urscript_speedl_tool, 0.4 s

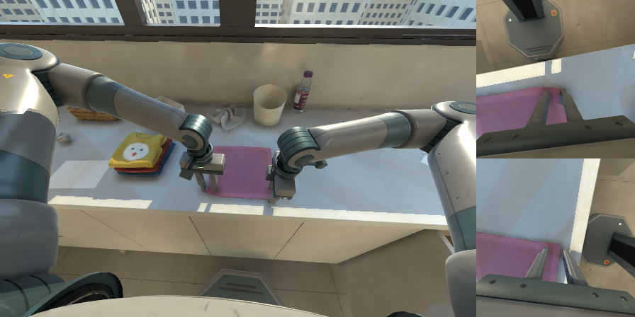R 118 497 283, -4 99 12, -9 12 -99, 38. L -105 507 314, 0 100 0, -100 0 10, 32. Base. Head 6 47. Camera 523, 0 74 67, 100 0 0

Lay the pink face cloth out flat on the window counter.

speedl(in_tool([-0.001, 0.009, -0.013, -0.15, -0.01, 0.01]), a=5) # right
rq_move(167) # right
speedl(in_tool([0.002, 0.018, 0.001, 0.02, 0.00, 0.00]), a=5) # left
rq_move(171) # left
set_base([0.000, 0.000, 0.000])
set_head([0.00, 0.00])
